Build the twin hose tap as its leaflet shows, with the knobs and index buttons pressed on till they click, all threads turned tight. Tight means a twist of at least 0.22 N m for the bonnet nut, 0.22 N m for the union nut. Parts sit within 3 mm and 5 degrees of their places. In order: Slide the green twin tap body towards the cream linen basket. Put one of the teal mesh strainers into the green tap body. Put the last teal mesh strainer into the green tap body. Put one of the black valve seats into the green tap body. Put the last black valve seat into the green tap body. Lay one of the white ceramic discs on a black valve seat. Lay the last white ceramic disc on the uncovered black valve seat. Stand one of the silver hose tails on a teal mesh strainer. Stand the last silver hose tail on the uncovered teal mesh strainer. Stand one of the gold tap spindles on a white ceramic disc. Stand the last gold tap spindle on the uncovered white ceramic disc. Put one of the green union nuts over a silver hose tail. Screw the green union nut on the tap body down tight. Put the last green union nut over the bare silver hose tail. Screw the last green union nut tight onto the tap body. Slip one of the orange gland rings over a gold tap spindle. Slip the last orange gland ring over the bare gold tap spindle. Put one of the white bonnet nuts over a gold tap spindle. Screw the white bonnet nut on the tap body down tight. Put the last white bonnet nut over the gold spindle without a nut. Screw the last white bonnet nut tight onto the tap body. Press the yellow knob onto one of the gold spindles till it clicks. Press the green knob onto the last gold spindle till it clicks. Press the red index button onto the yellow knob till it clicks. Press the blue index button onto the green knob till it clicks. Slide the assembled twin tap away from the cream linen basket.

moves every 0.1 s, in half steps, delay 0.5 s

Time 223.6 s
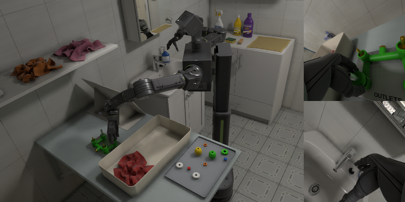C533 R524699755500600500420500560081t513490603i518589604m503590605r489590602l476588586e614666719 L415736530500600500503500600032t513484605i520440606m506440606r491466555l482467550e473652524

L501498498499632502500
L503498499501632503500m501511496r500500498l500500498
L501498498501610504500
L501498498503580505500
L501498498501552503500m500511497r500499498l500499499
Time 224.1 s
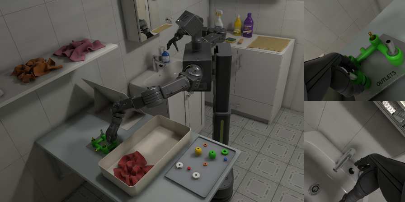C533 R524699755500600500420500560081t513490603i518589604m503590605r489590602l476588586e614666719 L415737531501600500570499572029t513482604i520440605m504440605r492466551l483466546e485657507

L500498500502538501500
L502498501500534500500
L502498501500534500500
L502498501500534500500
L502498501502538501500
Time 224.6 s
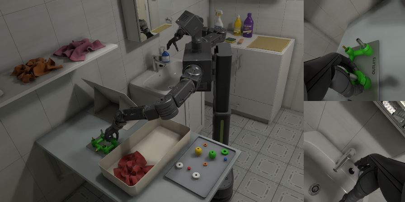C533 R524699755500600500420500560081t513490603i518589604m503590605r489590602l476588586e614666719 L415737531501600499600499494029t512482604i520441605m505440605r492466549l482466544e499664496

L503498499500556500500
L503498499500578500500
Re499500502 L503498499500598500500e473530518
L502498501502614501500
L502498501504626501500
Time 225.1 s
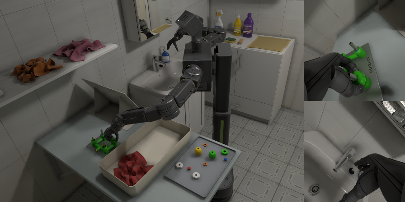C533 R524699755500600500420500560081t513490603i518589604m503590605r489590602l476588586e614666719 L415736531500600499595499468029t513483604i520441605m505440605r492465547l482465543e500664495

L502498501504632501500
L504498501504614501500
L504498501502574501500
hold
hold
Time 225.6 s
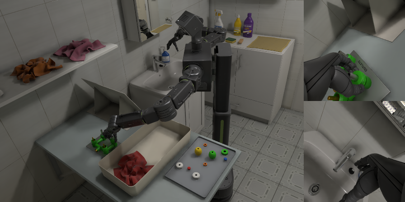C533 R524699755500600500420500560081t513490603i518589604m503590605r489590602l476588586e614666719 L415737531501600498563498423029t513482604i520440605m505440605r492465547l482465543e496668498

hold
hold
hold
hold
hold
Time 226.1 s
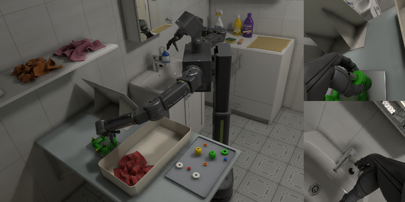C533 R524699755500600500420500560081t513490603i518589604m503590605r489590602l476588586e614666719 L415737531499600501500501400029t514483604i520440605m505440605r492465547l482465543e484673509

L503498503
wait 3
L502496501500490500500t499489498i499505499m500505499r500499500
L502496501500472500500t500499500i500501500m500501500r500499500e517488480
L502496501500438500500t500501500i500499500m500499500r500501500
L500498500500404500500t501501500i500498500m500498500r500501500
L503498499500380500500t501501500i500498500m500498500
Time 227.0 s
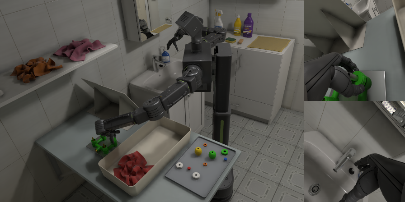C533 R524699755500600500420500560081t513490603i518589604m503590605r489590602l476588586e614666719 L415737531500600500499500400029t513483604i520441605m505441605r492465547l482465543e483673509

L503498499500370500500t501501500i500497500m500497500
Re499500504 L504496501501376503500t500503500i500495500m500495500r500500502l500501502e557470460
L501496503503384505500t500502500i499495500r500500505l500501503
L503496505503390505500i499497500
L501498503503390505500i500499500r500500502l501502503
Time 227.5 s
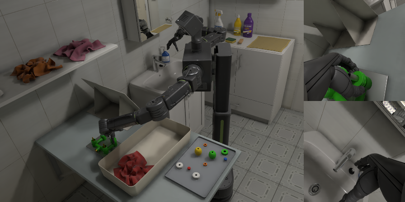C533 R524699755500600500420500560081t513490603i518589604m503590605r489590602l476588586e614665719 L415736531501600499528499404034t512486605i520439606m505439606r492466548l482465543e489671503

L499496502501386504500r500500502
L496494499499378504500t499499500l501501502
L496494499499372504500r500500502
L499496497497366503500r500500502
L499498497497366503500l500500501e422498559
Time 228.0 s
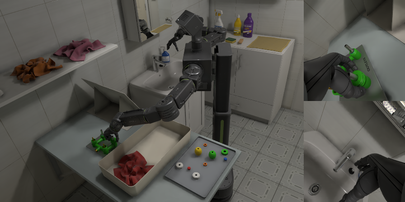C533 R524699755500600500420500560081t513490603i518589604m503590605r489590602l476588586e614665719 L416737531502600499592498461042t513488605i520433606m505434606r492466552l482466546e500666495

Re499502502 L500500500496366501500e409474579
L502500501496366499500l500499501e398438605
L503498499497366497500e399414627
L502490494494378498500e416418628
L500486494494416500500e447450592
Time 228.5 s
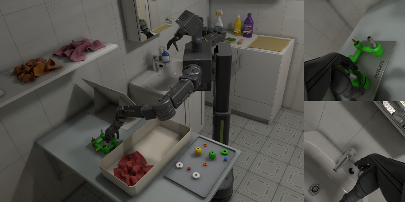C533 R524699755500600500420500560081t513490603i518589604m503590605r489590602l476588586e614665719 L415736531501600502589498546041t512487605i520433606m505433606r492466554l483468549e494667499

Le476476549
hold
hold
L501498496
hold
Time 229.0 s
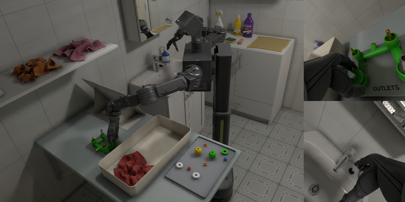C533 R524699755500600500420500560081t513490603i518589604m503590605r489590602l476588586e614666719 L415738531500600502514498599041t512487605i520433606m505433606r492466555l482467550e475656519

hold
L503500499500502500500t500496500i500504500m500505500
L503500499500506500500t500495500i500505500m500506500
L503500497500508500500t500495500i500506500m500506500
L501500498500510500500t500495500i500506500m500506500
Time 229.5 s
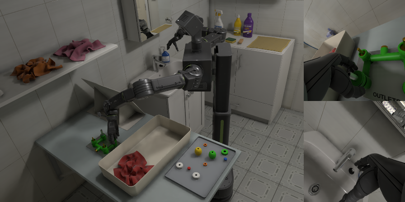C533 R524699755500600500420500560081t513490603i518589604m503590605r489590602l476588586e614666719 L415736531500600500496500600041t512487605i520433606m505433606r492466555l482467550e472653525

L501500498500514500500t500500499i500506500m500501500
L503500499500524500500t501494499i499503499m500503498
L503500499502556501500t501486497i499505498m500507497r500500498l500500498
L502500501502590501500t501481496i499508498m500509497e546504431
L502500501502616501500t500485497i499506499m500507498r500500497e571530399
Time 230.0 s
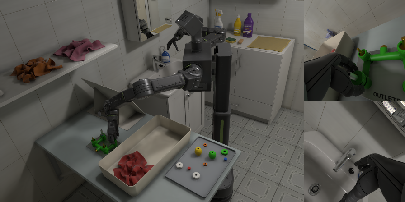C533 R524699755500600500420500560081t513490603i518589604m503590605r489590602l476588586e614666719 L415736531500600500498500600033t512484605i520438606m505438606r492466555l482467550e472653525

L501500503502628501500t500484497i499507499m500508498l501500498e587558388
L502500501502632501500t501483496i499509498m500509497r500500498e599570391
L500498500501632503500t501481495i499511497m500511496r500500498l500500498e598564408
L501498498501632503500r500500498l500500498
L503498499501632503500i499510498m500511497r500500498
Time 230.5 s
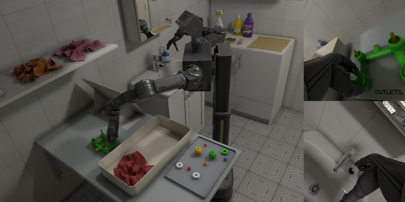C533 R524699755500600500420500560081t513490603i518589604m503590605r489590602l476588586e614666719 L415737530501600500527500596030t513483604i520440605m505440605r492466554l482467548e476652519

L503498499501624503500m500510497r500500498l500499498
L503498499503612503500
L503498499503604503500
L501498498503602503500r499499499l500499499
L500498500501604503500
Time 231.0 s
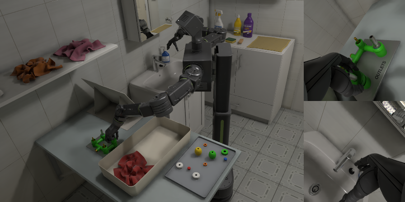C533 R524699755500600500420500560081t513490603i518589604m503590605r489590602l476588586e614666719 L415737531502600500594498535029t512482604i520440605m505439605r492466551l482467546e494663499

L500498500504614501500
L501498503504624501500
L501498503506630500500r500499499
L503498503506628500500
L503498503504594499500
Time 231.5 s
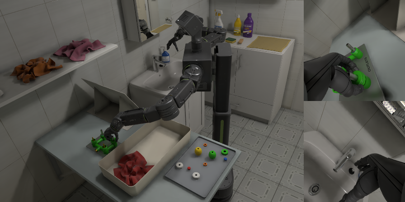C533 R524699755500600500420500560081t513490603i518589604m503590605r489590602l476588586e614666719 L416737531502600499589498454029t512482604i521440605m505439605r492466548l482466544e500665496

hold
hold
L503498503500506500500
hold
hold
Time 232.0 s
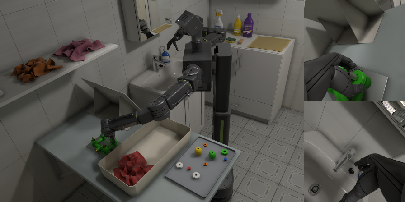C533 R524699755500600500420500560081t513490603i518589604m503590605r489590602l476588586e614666719 L415737530500600499521499402029t513482604i521440606m505439605r491465547l482465543e488671505

hold
L501496503501488498500t500489498i499505499m500505499
L501496503501472498500t500499500i500501500m500501500
L501496503500438500500t500501500i500499500m500499500
L502498501500404500500i500498500m500498500e569474436
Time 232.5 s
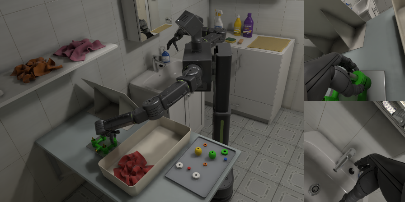C533 R524699755500600500420500560081t513490603i518589604m503590605r489590602l476588586e614666719 L415737531500600500498500400029t513482604i521440605m505440605r491465547l482465543e483673509

L503498499500380500500t501501500i500497500m500497500
L504498499500370500500t501501500i500497500m500496500
L504498501501376503500t501503500i500495500m500496500r500501502l500501502
L503496503503386505500t500502500i499496500r500501505l500501503
L503498505503394505500i499498500
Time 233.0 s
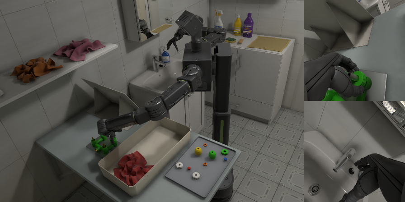C533 R524699755500600500420500560081t513490603i518589604m503590605r489590602l476588586e614666719 L415737531501600499519499402033t512485605i521440606m505439605r491465547l482465543e486672506

L501498504501392503500l500501504
L499496504501386503500r500500502
L496494501501378504500l501501503
L496494499498372506500r500500502
L497496497497368503500
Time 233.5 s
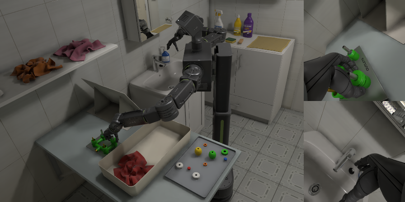C533 R524699755500600500420500560081t513490603i518589604m503590605r489590602l476588586e614666719 L416737530502600499588498453041t513487605i520434606m505434605r492466551l482466545e499666496

L499498497497366501500r500500502
Re499500502 L502502501498366499500e412486574
L504504501497366497500e401444602
L504500499495366496500e397416626
L502490494494374498500e411418631
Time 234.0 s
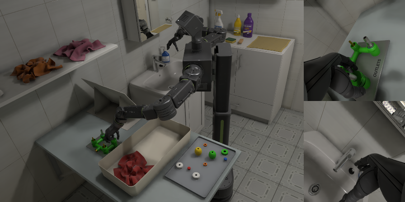C533 R524699755500600500420500560081t513490603i518589604m503590605r489590602l476588586e614666719 L415736531501600501594498535041t513488605i520434606m505434605r492466554l482468549e497666497

L500486494494410500500e443446597
L501488496496452501500e472474554
hold
hold
hold
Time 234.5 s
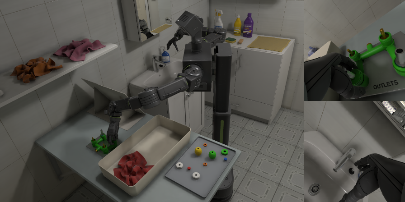C533 R524699755500600500420500560081t513490603i518589604m503590605r489590602l476588586e614667719 L415738531501600502525498597041t513488605i520434606m505434605r492466555l482468550e479660514

hold
hold
L501500498500504500500t500496500i500504500m500504500
L501500496499506502500t500495500i500505500m500505500
L501500496499508502500t500495500i500506500m500505500
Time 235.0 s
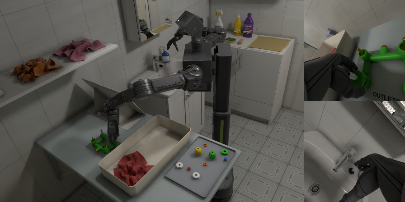C533 R524699755500600500420500560081t513490603i518589604m503590605r489590602l476588586e614666719 L415736531500600500496500600041t513488605i520434606m505434605r492466555l482468550e472653525

L503500497500510500500t500495500i500506500m500505500
L503500499500514500500t500500499i500504500m501500500
L503500499500524500500t500492499i500504499m500503499r500500499
L501500498500556500500t501484496i499507498m500506497r500500497l500500498
L503500499500590500500t501482496i499508498m500508497e547506429
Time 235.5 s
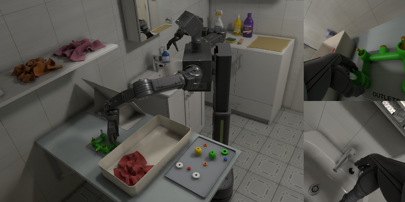C533 R524699755500600500420500560081t513490603i518589604m503590605r489590602l476588586e614666719 L415737531500600500498500600034t513484605i520438606m505437606r492466555l482468550e472653525

L502500501502618501500t500486497i499506498m500506498l501500498e569532400
L502500501502628501500t500484496i499507498m500507498r500500498l501499498e591556385
L502500501502632501500t500483496i499509498m500508498r500500498e599568391
L501498498499632502500t500482495i499510498m500510497r500500498l500500498e598564408
L501498498499634502500r500500498l500500498
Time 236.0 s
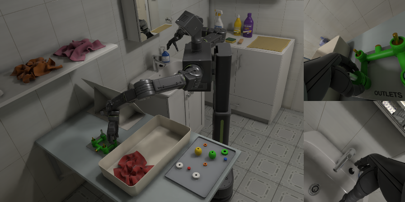C533 R524699755500600500420500560081t513490603i518589604m503590605r489590602l476588586e614666719 L415737530500600500520500598030t513483604i520440605m505439605r492466554l482468549e474652522

L503498499501632503500r500500498
L503498499501624503500r500500498l500499498
L503498499503614503500
L501498496503606503500
L499498496503600503500t502482496r500499499l500499499
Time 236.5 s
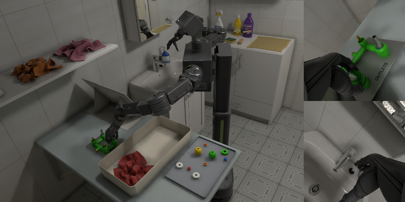C533 R524699755500600500420500560081t513490603i518589604m503590605r489590602l476588586e614666719 L415737531502600500590498543030t513482604i520440605m505439605r492466551l483467546e491662502

L499498497501600503500
L500498500501610503500
L500498500504620501500
L502498501504630499500t499482495m500509498r499499499
L502498501504630499500
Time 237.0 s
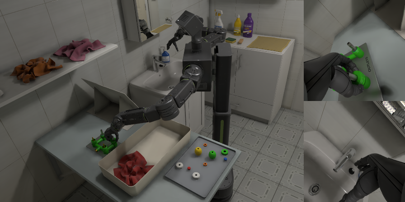C533 R524699755500600500420500560081t513490603i518589604m503590605r489590602l476588586e614666719 L416737531502600499592498460030t513482604i520440605m505439605r492466548l482466543e500664495

L501498503504598499500
L501498503504556499500
hold
hold
L502498501500502500500t498483496i499509498m500508498
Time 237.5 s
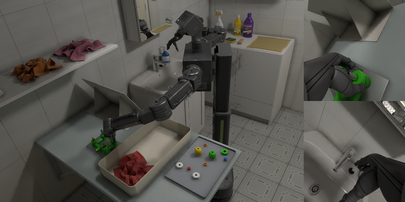C533 R524699755500600500420500560081t513490603i518589604m503590605r489590602l476588586e614666719 L415737530500600498532498405030t514482604i520440605m505439605r491465547l482465543e491669501

Lt497487497i499506499m500506498
hold
L502498501500496500500t499492498i500504499m500504499
L501496503499486502500t500498500i500501500m500501500
L501496503499464502500t501500500i500499500m500499500
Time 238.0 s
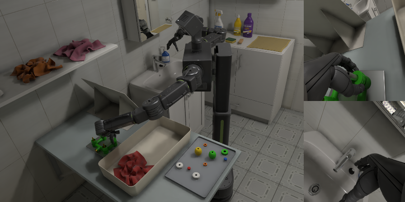C533 R524699755500600500420500560081t513490603i518589604m503590605r489590602l476588586e614666719 L415737531500600500498500400030t514482604i520440605m505439605r491464547l482465543e483673510

L499498502499428502500t501501500i500498500m500498500e553480448
L500498500500396500500t501500500i500497500m500497500
L504498499500376500500t501501500i500497500m500497500
L504498499502372501500t500503500i500496500m500496500r500500501l500500501
L504496501503380503500t499502500r500501503l500501502
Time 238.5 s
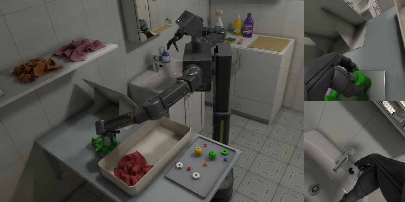C533 R524699755500600500420500560081t513490603i518589604m503590605r489590602l476588586e614666719 L415737531500600500503500400032t513484605i520440605m505439605r491464547l482465543e483673509

L503498505503390505500m500499500r501503504l501502505
L502498507503394505500r500501505l501501505
L501498504503390505500l500500502
L497496501501384504500r500499503l500500501
L496494499501376504500r500500502l500500501
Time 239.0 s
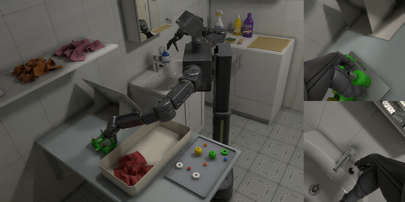C533 R524699755500600500420500560081t513490603i518589604m503590605r489590602l476588586e614666719 L415737530502600498572497430040t514487605i520435605m505434605r491464548l482465543e496668498

L496494499499370504500r500500502
L499498497499366504500l500500501
L501500498497366501500l500500501e424500559
Re499498502 L502502501498366499500e408472581
L504502501497366497500e399434608
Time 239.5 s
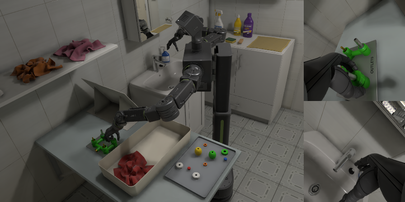C533 R524699755500600500420500560081t513490603i518589604m503590605r489590602l476588586e614666719 L416737531502600500600498503041t513488605i520434605m505434605r492466554l482467548e500666495

L505498497496366499500e398412631
L502490492494384500500e420424623
L500484494494424500500e451454585
L501488496e477482543
Le490496518
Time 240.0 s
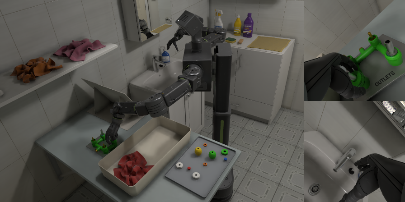C533 R524699755500600500420500560081t513490603i518589604m503590605r489590602l476588586e614666719 L415738531500600502555498584041t513488605i520434605m505434605r492466555l482467549e487666505

hold
hold
L501500498500500500500
hold
Lt500495500i500505500m500505500
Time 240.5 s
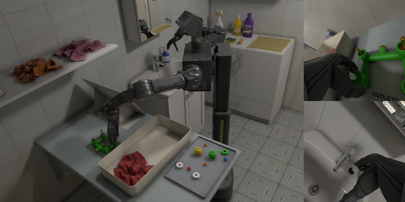C533 R524699755500600500420500560081t513490603i518589604m503590605r489590602l476588586e614667719 L415737531500600500497500600041t513488605i520434605m505434605r491466555l482467549e472654525

L503500497502504501500
L503500497502508501500t500495500i500505500m500505500
L503500497502510501500t500495500i500505500m500501500
L503500499500512500500t499500500i500506500
L503500499500514500500t500496499i499502499m500503499
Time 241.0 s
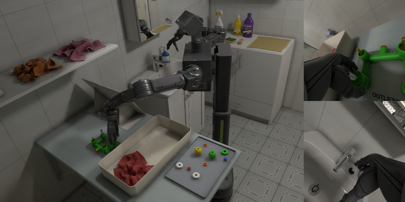C533 R524699755500600500420500560081t513490603i518589604m503590605r489590602l476588586e614666719 L415737531500600499496501600041t513488605i520434605m505434605r491466555l482467549e472653525

L503500499500534500500t500488497i499505498m500506498r500500499l501500499
L502500501500570500500t501481495i499508498m500509497r500500497l501500498
L502500501500604500500m500508498e557514418
L502500501502624501500t500482496m500508498l500500498e580544392
L502500501502630501500t500481495i498510498m500510497r500500498l500500498e597564385
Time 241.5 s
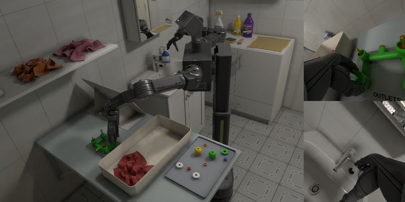C533 R524699755500600500420500560081t513490603i518589604m503590605r489590602l476588586e614666719 L415737530500600500502500600033t513485605i521440606m505438606r491466555l482467549e473653524

L503500499501632503500r500500498e601570397
L503498499499632502500r500500498l500500498
L503498499499632502500r500500498
L503500499501628503500
L503500499503620503500r500499498l500499498
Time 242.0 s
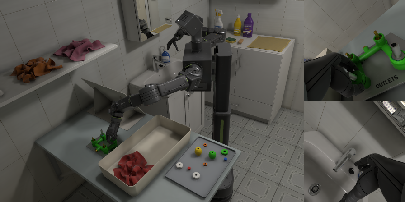C533 R524699755500600500420500560081t513490603i518589604m503590605r489590602l476588586e614666719 L415737531501600501559499581030t514482604i520440605m505439605r492466552l482467547e480655513

L503500497503610503500
L501498496501604503500
L501498498501602503500
L501498498501604503500r500499499l500499499
L501498498504614501500e461540529
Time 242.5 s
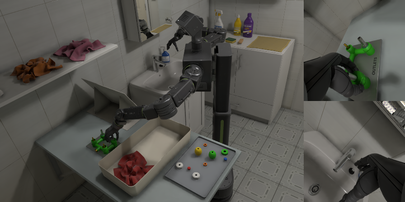C533 R524699755500600500420500560081t513490603i518589604m503590605r489590602l476588586e614667719 L415737531502600499600498499030t513482604i519440605m505439605r492466550l482467545e498664497

Re502494501 L500500500504624501500
L502500501504630501500
L502498501504620501500e416526576
L502498501504582499500
hold
